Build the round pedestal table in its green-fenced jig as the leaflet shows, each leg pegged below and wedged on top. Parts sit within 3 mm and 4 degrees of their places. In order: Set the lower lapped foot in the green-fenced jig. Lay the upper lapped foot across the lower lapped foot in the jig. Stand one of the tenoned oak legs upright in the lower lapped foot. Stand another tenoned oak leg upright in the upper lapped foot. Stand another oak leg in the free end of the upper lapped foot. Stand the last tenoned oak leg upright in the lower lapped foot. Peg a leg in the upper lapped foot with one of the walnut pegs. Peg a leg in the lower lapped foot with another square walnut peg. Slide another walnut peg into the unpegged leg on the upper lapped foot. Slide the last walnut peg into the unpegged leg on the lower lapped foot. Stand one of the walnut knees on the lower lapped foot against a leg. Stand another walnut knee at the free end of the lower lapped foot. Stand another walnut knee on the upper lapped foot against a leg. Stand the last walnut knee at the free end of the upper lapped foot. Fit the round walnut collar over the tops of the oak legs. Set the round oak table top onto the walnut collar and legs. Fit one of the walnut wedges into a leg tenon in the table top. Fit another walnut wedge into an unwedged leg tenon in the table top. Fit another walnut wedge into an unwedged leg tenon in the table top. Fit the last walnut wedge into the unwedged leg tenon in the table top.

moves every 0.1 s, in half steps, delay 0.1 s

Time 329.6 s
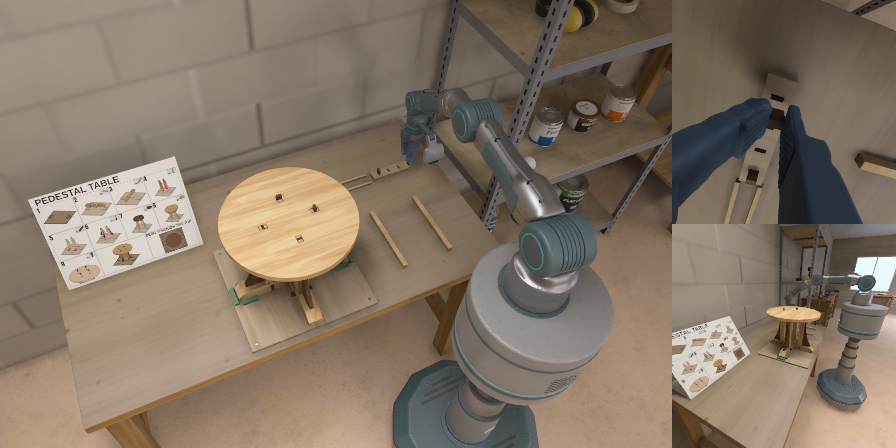C552 R577864606499600501545501411014e601748528

R451418410497470497500
R448420405497470497500
R448422405497470497500
R448422405497468500500
R448424405497468500500
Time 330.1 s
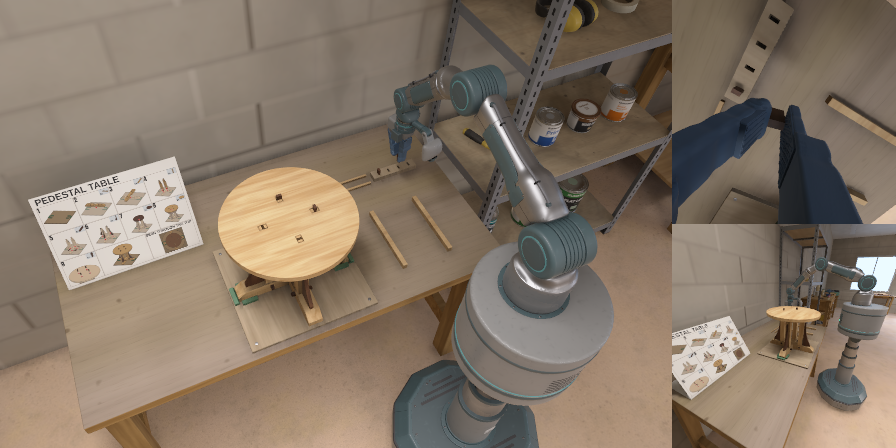C552 R564844584501600501565500424014e593716517

R449426403499468499500
R449426403499468499500
R448424405499468499500
R448424405497470500500
R446426403497468500500
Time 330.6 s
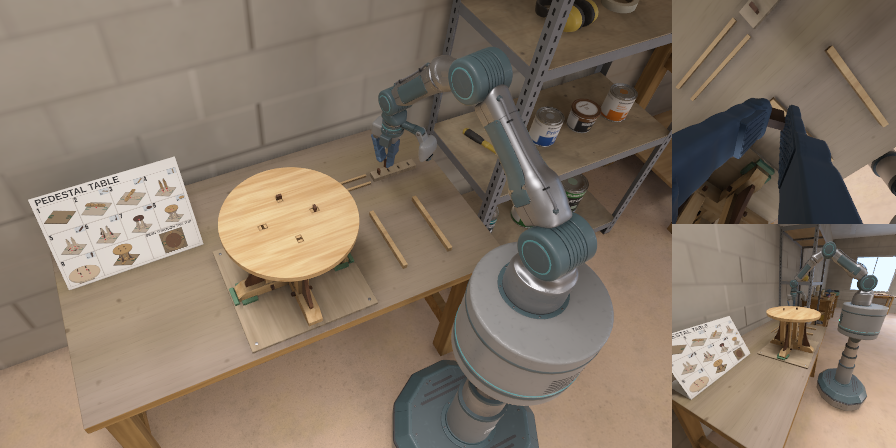C552 R551825560501600501584499446014e587694501

R449426403497468500500
R448428405499468499500
R446428403499468499500
R445432402497468500500
R444436400499468501500
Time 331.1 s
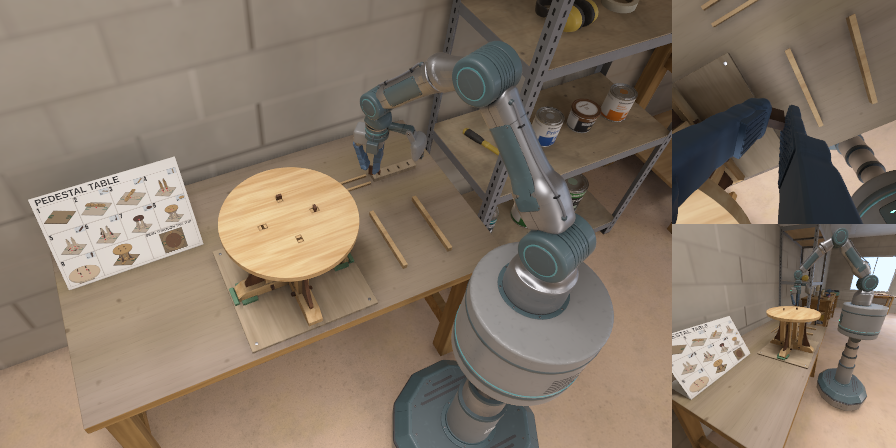C552 R537807535502600501596498472014e584679481

R441442400499468501500
R438454398499468501500
R431466396497468500500
R428482396497468500500
R424492395499466501500
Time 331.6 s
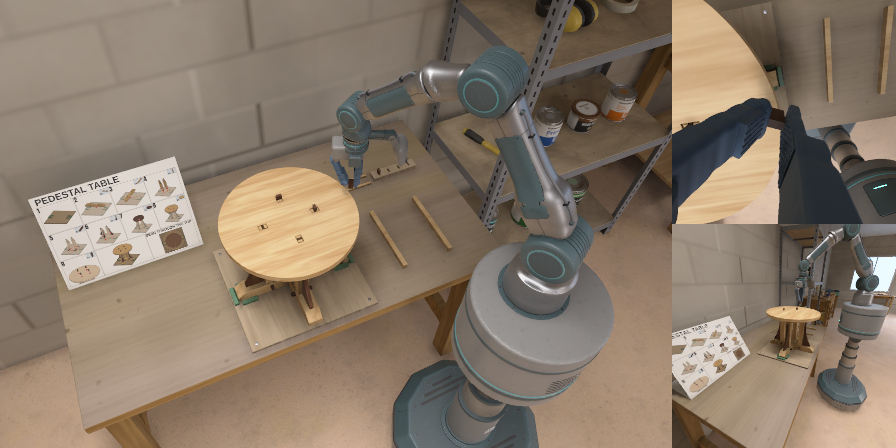C552 R521794509502600501600498500014e582672465

R424502398497468503500
R422508399499468501500
R421516403499468501500
R422522408499470501500
R435520426500476503500
